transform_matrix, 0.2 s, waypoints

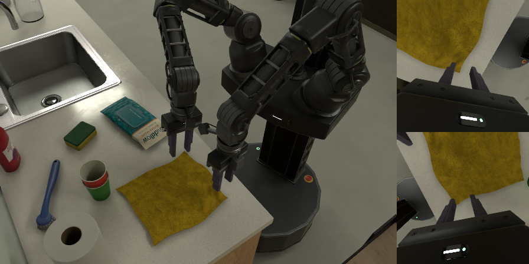R 528 -84 62, 13 0 -99, 93 -34 12, 40. L 533 89 56, 8 -1 -100, -99 10 -8, 40. Camera 1019 411 917, -51 -43 -74, -65 76 0
right matrix: 0.340 0.932 0.126 0.528 0.939 -0.343 0.004 -0.084 0.047 0.117 -0.992 0.062; gripper: 0.040
left matrix: -0.103 -0.992 0.076 0.533 -0.995 0.102 -0.013 0.089 0.006 -0.077 -0.997 0.056; gripper: 0.040

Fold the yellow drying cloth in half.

right matrix: 0.253 0.963 0.096 0.506 0.967 -0.254 -0.011 -0.073 0.014 0.095 -0.995 0.046
left matrix: -0.207 -0.975 0.084 0.539 -0.978 0.206 -0.020 0.087 0.002 -0.086 -0.996 0.042
